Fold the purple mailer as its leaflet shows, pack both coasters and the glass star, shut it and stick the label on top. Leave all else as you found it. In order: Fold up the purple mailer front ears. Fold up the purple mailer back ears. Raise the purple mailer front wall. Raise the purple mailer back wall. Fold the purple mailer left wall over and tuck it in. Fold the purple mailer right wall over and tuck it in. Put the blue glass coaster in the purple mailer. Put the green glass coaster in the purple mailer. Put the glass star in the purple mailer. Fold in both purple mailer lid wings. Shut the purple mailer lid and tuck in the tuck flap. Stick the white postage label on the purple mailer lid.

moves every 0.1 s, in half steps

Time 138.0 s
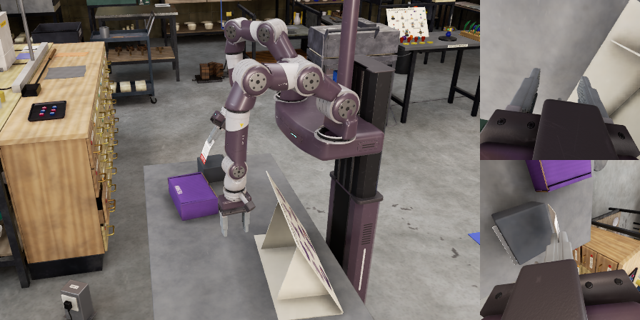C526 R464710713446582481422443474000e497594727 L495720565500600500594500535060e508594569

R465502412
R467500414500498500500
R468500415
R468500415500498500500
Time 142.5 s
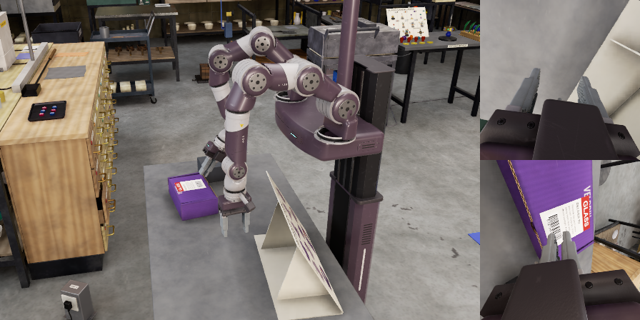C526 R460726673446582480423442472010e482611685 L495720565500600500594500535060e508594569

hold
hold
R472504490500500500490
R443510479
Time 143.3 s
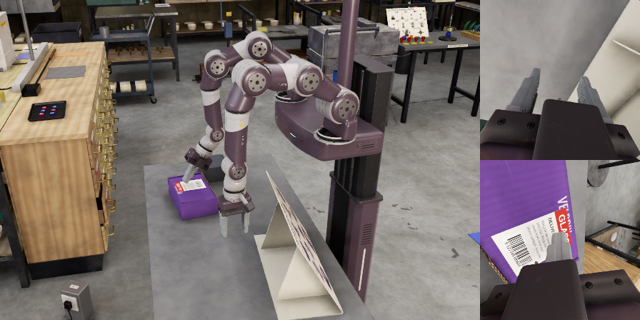C526 R440730666446582480423443472000e479614680 L495720565500600500594500535060e508594569

R464520487
R492526497
R504518502
R507504502
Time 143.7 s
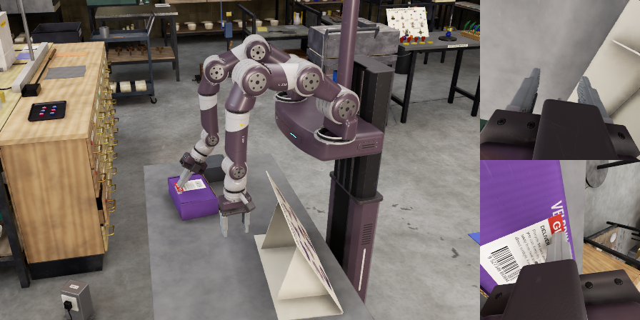C526 R437734664445581480424442472000e477619678 L495720565500600500594500535060e508594569

R515490505
R528478510
R539492516
R550518519
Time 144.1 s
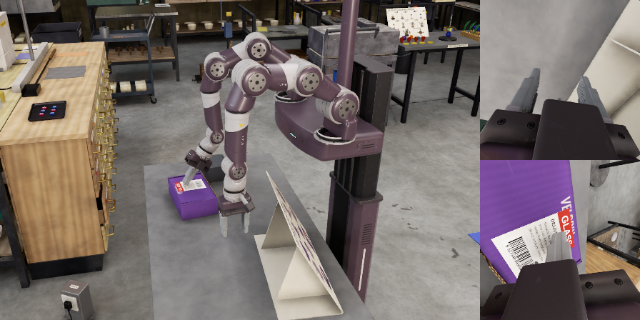C526 R443733667446582480423443472000e478616679 L495720565500600500594500535060e508594569

R535520511
R515506505
R518488505e494488503 Le501502501
R528478510
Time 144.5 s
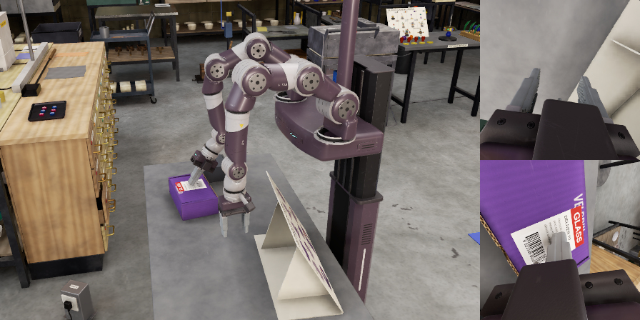C526 R448733668446582480423442472000e478618681 L495720565500600500594500535060e508594570

R538492514
R549518518
R533520513
R515506505
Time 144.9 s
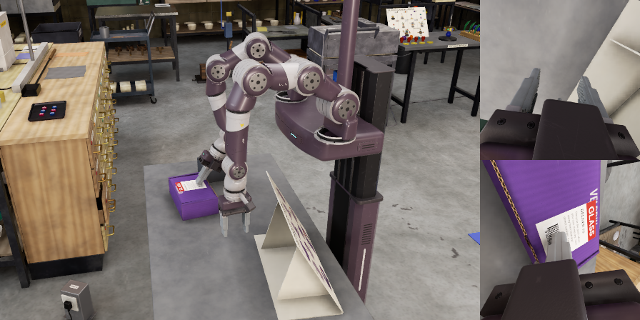C526 R455735671445581480424442472000e479619683 L495720565500600500594500535060e508594570

R515488505
R521468514500500497540
R515450537
R513440561500500500500
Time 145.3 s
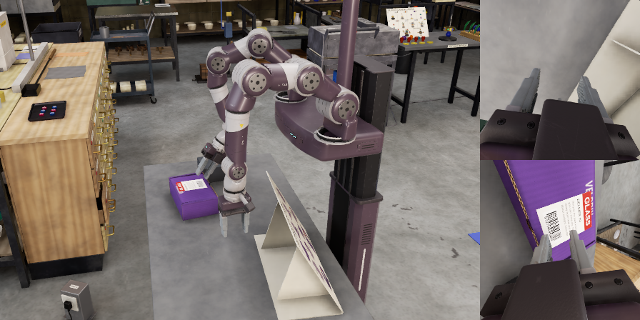C526 R458727677446582480423443472040e480613688 L495720565500600500594500535060e508594570

R511436574
R508440571
R504462545
hold
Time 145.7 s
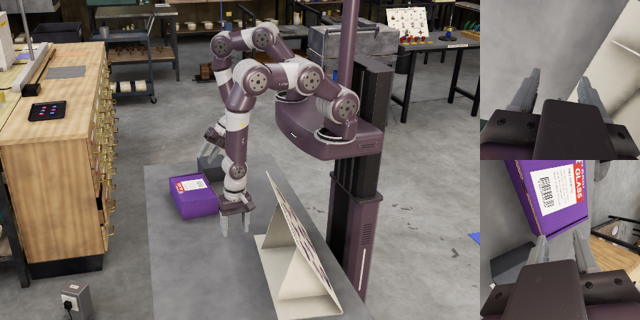C526 R460717689446582480423443472040e485602703 L495720565500600500594500535060e508594570

hold
hold
hold
hold
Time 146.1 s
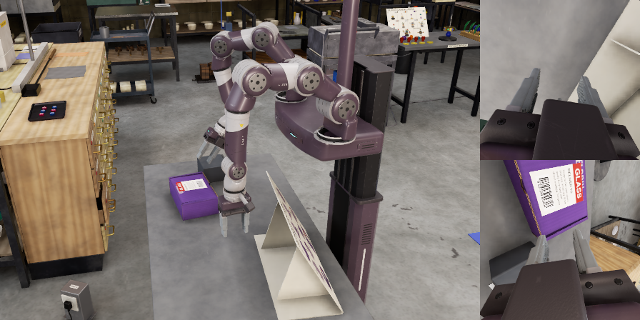C526 R460717689446582480423443472040e485602703 L495720565500600500594500535060e508594570

hold
hold
hold
hold
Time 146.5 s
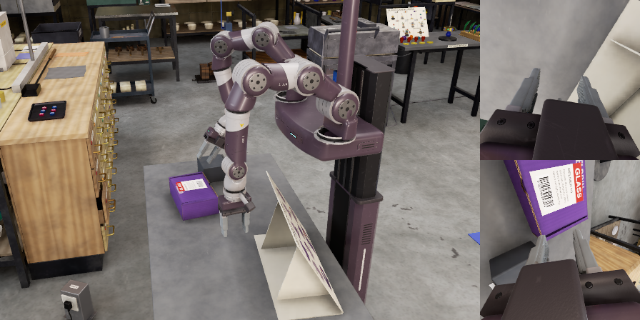C526 R460717689446582480423443472040e485602703 L495720565500600500594500535060e508594570

hold
hold
hold
hold
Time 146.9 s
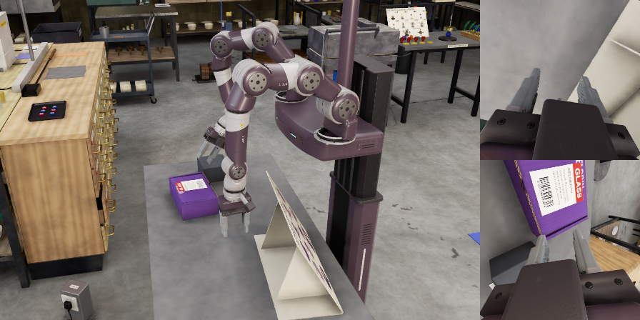C526 R460717689446582480423443472040e485602703 L495720565500600500594500535060e508594570

done
